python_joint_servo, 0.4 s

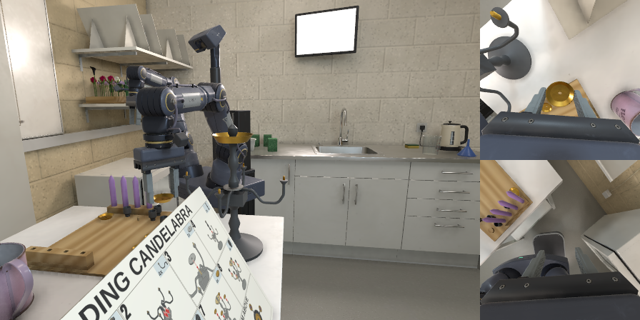R joints -39 -12 -8 104 -23 92 31, 302 -200 1243, 12 0 -99, -2 -100 0, 60. L joints 13 41 -21 44 -4 87 61, 554 484 1109, 1 0 -100, 100 -2 1, 54. Torso joints 573. Base. Camera 877 1089 1330, -68 -70 -20, -71 70 -1
right.servo_j([-0.683, -0.206, -0.140, 1.810, -0.396, 1.611, 0.541])
right.gripper.move(0.060)
left.servo_j([0.229, 0.715, -0.362, 0.766, -0.071, 1.519, 1.059])
left.gripper.move(0.054)
torso.move(0.573)
base.move(0.000, 0.000, 0.000)

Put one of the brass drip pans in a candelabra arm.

left.servo_j([0.339, 0.657, -0.440, 0.651, -0.010, 1.657, 1.316])
left.gripper.move(0.045)
